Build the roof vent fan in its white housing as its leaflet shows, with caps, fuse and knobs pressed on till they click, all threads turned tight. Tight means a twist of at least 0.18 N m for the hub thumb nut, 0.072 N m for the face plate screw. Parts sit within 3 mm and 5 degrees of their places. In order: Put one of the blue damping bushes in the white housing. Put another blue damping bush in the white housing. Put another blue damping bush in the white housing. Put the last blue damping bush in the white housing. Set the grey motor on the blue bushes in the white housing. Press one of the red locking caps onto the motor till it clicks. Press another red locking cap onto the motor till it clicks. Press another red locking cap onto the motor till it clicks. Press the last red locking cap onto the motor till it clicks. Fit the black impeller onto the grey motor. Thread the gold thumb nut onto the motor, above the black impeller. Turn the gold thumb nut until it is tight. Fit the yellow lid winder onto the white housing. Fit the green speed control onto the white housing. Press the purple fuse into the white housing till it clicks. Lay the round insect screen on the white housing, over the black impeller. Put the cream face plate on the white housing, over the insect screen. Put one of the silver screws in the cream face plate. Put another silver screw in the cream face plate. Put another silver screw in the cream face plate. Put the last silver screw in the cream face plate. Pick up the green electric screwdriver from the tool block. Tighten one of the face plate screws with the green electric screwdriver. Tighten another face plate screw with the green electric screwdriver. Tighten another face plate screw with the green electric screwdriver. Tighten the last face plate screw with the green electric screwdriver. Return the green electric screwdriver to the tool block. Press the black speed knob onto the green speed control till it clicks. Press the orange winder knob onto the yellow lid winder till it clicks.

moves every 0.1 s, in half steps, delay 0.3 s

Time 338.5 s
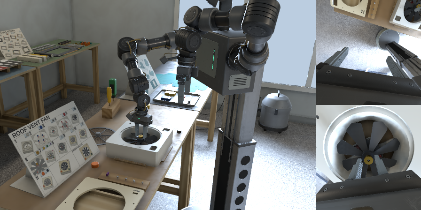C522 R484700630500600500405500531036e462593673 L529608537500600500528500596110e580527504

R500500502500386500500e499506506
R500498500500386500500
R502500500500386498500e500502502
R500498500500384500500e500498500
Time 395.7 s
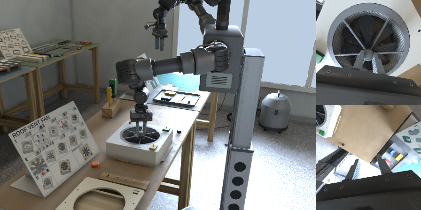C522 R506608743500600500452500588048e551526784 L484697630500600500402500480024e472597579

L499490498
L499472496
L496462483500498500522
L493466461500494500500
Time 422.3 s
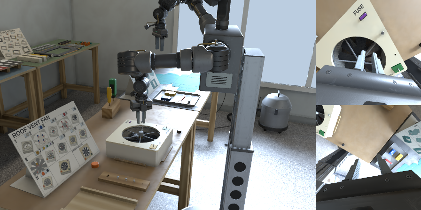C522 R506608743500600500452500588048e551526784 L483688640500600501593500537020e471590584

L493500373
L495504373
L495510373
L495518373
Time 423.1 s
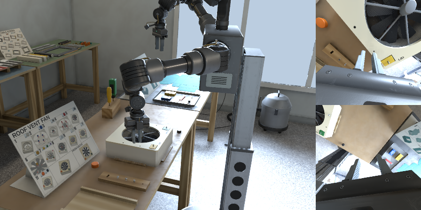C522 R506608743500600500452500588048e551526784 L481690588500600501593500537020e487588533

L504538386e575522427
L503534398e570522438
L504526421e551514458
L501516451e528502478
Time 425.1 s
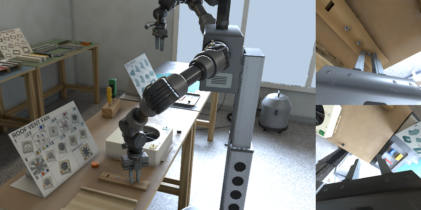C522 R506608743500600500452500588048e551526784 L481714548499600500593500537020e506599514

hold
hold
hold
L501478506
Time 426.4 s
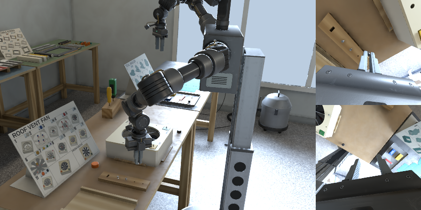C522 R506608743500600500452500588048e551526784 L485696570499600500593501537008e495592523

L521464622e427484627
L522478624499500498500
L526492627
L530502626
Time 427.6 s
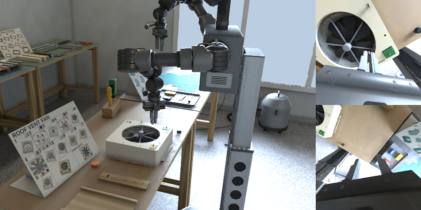C522 R506608743500600500452500588048e551526784 L502684646500600499593500537008e472588604

L504522509
hold
hold
hold
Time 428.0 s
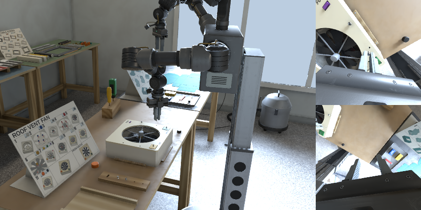C522 R506608743500600500452500588048e551526784 L506688655500600499593500537008e475592611

L500502500
L498508500
L499512498
L500512498
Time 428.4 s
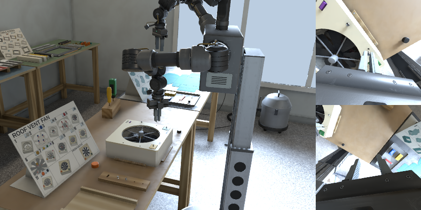C522 R506608743500600500452500588048e551526784 L506688656500600500593500537008e475592611

L500512500
L500512500
L500510500
L500510500
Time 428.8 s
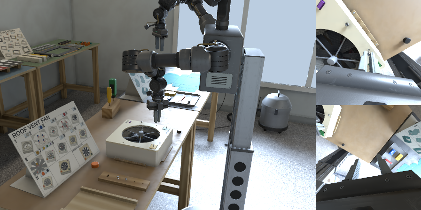C522 R506608743500600500452500588048e551527784 L505690655500600500593500537008e475594611

L500512500
L500512500
L500512500
L500512500
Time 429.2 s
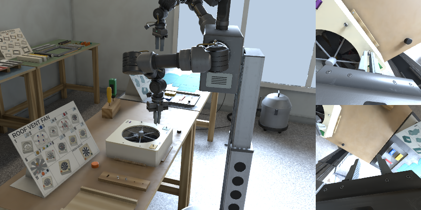C522 R506608743500600500452500588048e551527784 L505693655500600499593500537008e475596611

L500510500
hold
L500500500
hold
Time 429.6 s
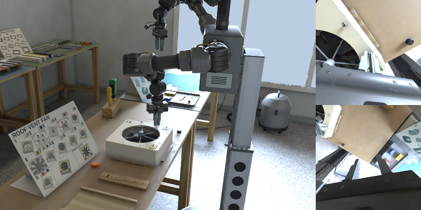C522 R506608743500600500452500588048e551526784 L505695655501600499593500537008e475598611

hold
hold
hold
hold
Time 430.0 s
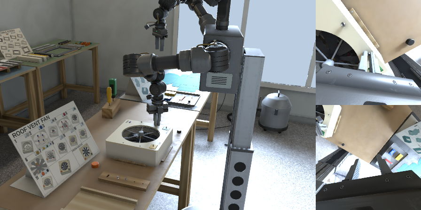C522 R506608743500600500452500588048e551527784 L505695655500600500593500537008e475598611

L500500500500500500512
hold
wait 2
L500496498
L498482491
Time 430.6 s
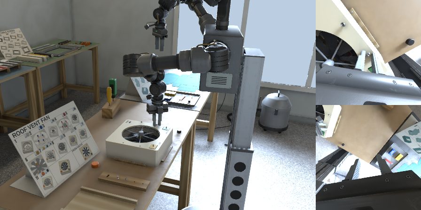C522 R506608743500600500452500588048e551527784 L505695656500600500593500537020e475598611

L492468482
L483468459
L474478434
L464488407
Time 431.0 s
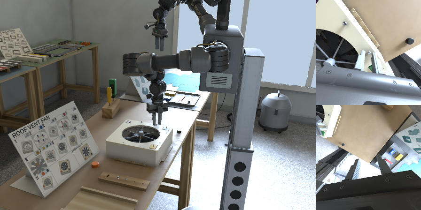C522 R506608743500600500452500588048e551527784 L505692654500600499593500537020e475595609

L457494387500502500500
L453498374
L452500372e505482355
L454500372e517480356
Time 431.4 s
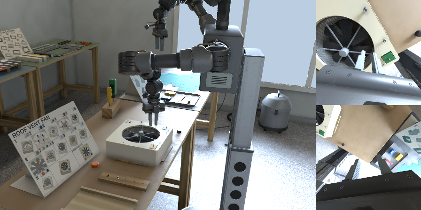C522 R506608743500600500452500588048e551527784 L498689637500600500593500536020e471591590

L460498373e529482359
L465498371e540482353
L469500368500500500500e553484360
L471512370e561492372
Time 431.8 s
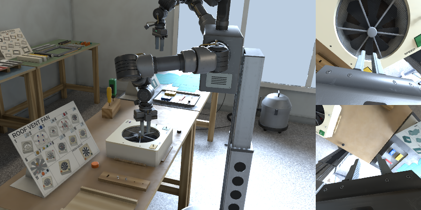C522 R506608743500600500452500588048e551526784 L488689610500600500593500536020e474588560

L471528370e566504384
L470538376e569518399
L465542379500498502500e572528410
L464544383e563526431
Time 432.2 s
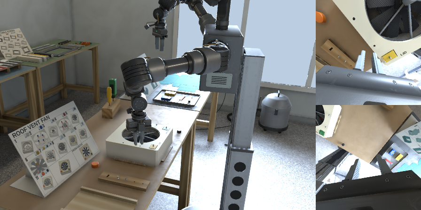C522 R506608743500600500452500588048e551527784 L482691583500600500593500536020e486587533

L464542389500498500500e549512450
L471532413
L481522442
L490510473500500502500
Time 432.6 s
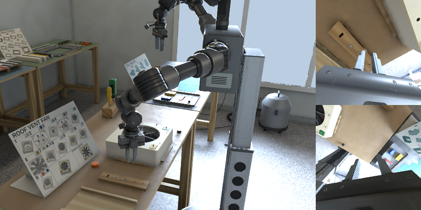C522 R506608743500600500452500588048e551526784 L475700559500600500593500537020e499591519

hold
L500498500
hold
L500500500
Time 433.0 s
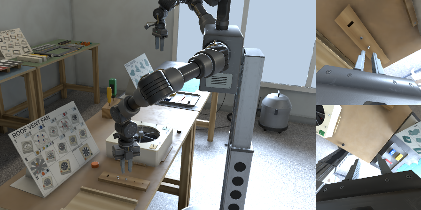C522 R506608743500600500452500588048e551526784 L472703551500600500593500537020e501592516

L500510502
L499526504
L499538504
L501542502
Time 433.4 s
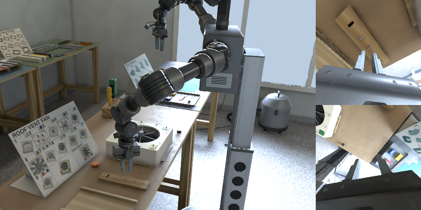C522 R506608743500600500452500588048e551526784 L472703551500600500593500537020e501592517

L501538502
L500532502
L500522500500500500500
hold
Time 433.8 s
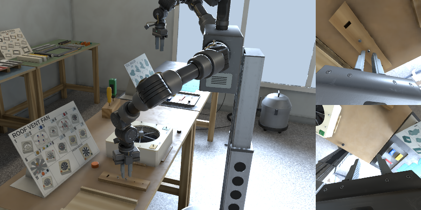C522 R506608743500600500452500588048e551526784 L472711552500600500593500537020e500597519

hold
L502498500500500500480
hold
L500500500
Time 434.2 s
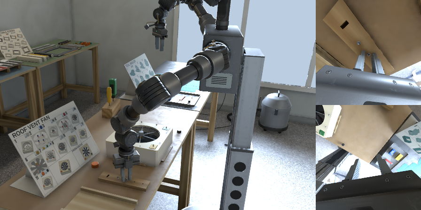C522 R506608743500600500452500588048e551526784 L472714552500600500593500537020e499599520

hold
hold
hold
hold
hold
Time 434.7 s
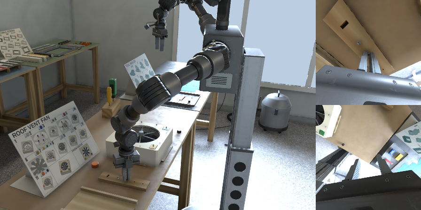C522 R506608743500600500452500588048e551526784 L472714552500600500593500537008e499599520

L501482502
L502460509
L508444527
L517438549
L523438575498498500500
L527440595e461474536
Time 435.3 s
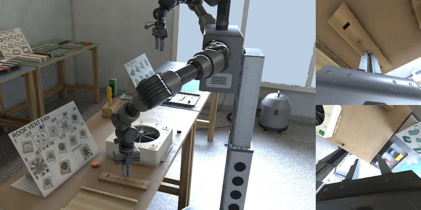C522 R506608742500600500452500588048e551526784 L473708554500600500593500537008e500595519

L531442606e451478550
L531446606e447478558
L530450599500502498500e448480566
L528456593e450480566
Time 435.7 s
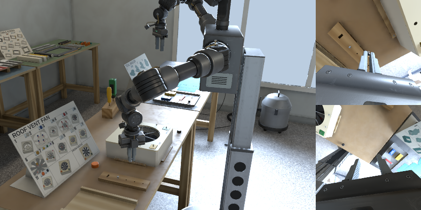C522 R506608743500600500452500588048e551526784 L478695572499600500593501538008e493590525

L524468573
L518482554
L511504533
L505520515
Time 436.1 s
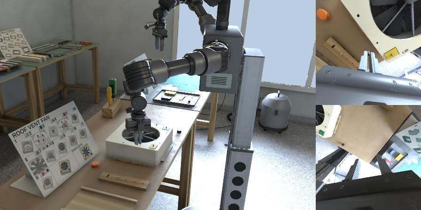C522 R506608743500600500452500588048e551527784 L484686591500600500593500537008e484587538

L501518504
L500508500
hold
hold
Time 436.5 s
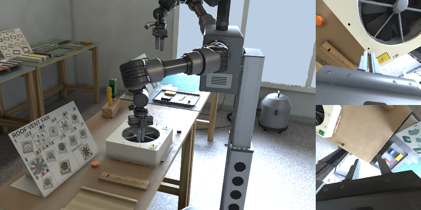C522 R506608743500600500452500588048e551527784 L485688595500600500593500537008e481589543

hold
L500502500
L500506500
L500510500
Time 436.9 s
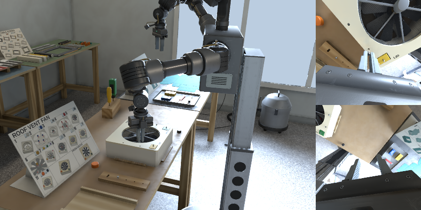C522 R506608743500600500452500588048e551527784 L485688595500600500593500537008e481589543

L500512500
L500512500
L500512502
L500512502
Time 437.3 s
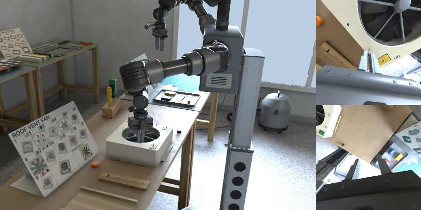C522 R506608743500600500452500588048e551527784 L485690595500600500593500537008e481590543

L502512500
L500512498
L500512498
L500510500
